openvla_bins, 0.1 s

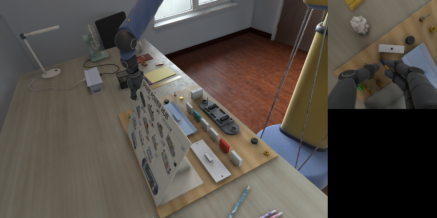R -101 -34 1040, 21 71 67, 95 2 -32, 13, tips 0 -19 176, 15 17 178, -15 16 178. Camera 707, -13 -75 -65

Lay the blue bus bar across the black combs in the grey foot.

129 133 131 128 128 128 22 128 128 128 128 128 128 128 128 128
